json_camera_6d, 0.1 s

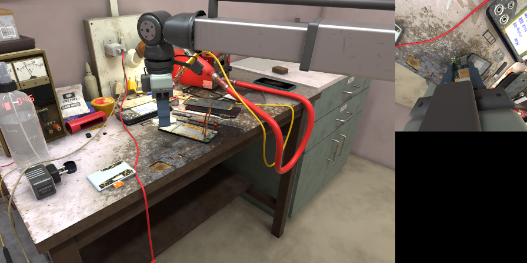R -86 -35 704, 1 88 48, -16 -47 87, 36. Camera 357, -1 -88 -48
{"arm": {"position": [-0.086, -0.035, 0.704], "rotation": [-0.988, 0.086, -0.131, -0.157, -0.473, 0.867], "gripper": 0.036}}

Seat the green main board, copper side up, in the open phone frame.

{"arm": {"position": [-0.081, -0.044, 0.720], "rotation": [-0.891, 0.228, -0.393, -0.454, -0.424, 0.783], "gripper": 0.030}}
